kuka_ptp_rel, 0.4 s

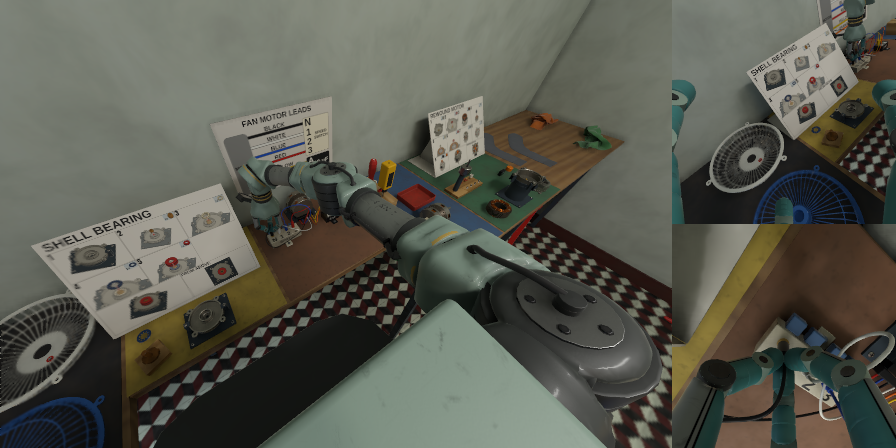R joints 77 9 -95 38 -117 85 -94, 661 -131 74, 6 3 -100, 15 -99 -2, 1, tips 0 -9 147, 8 4 147, -6 3 145. L joints -32 45 79 110 -89 100 -152, 282 511 375, 80 -54 -25, -50 -84 21, 142, tips 0 82 147, 71 -41 147, -71 -41 147. Torso joints 443. Base. Head -33 48. Camera 90 -40 676, 57 -37 -74, -54 -84 0

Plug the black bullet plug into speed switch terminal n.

R: PTP_REL {A1 -0.60, A2 -0.94, A3 0.13, A4 -2.39, A5 0.37, A6 -0.52, A7 -1.28}
R: GRIP(0.0)
R: SET_thumb({thumb_x 0.0, thumb_y 2.0, thumb_z -1.4})
R: SET_index({index_x -1.2, index_y -0.1, index_z -0.4})
R: SET_middle({middle_x 1.1, middle_y 0.0, middle_z -1.3})
L: PTP_REL {A1 0.09, A2 0.08, A3 -0.16, A4 0.03, A5 -0.06, A6 -0.12, A7 0.13}
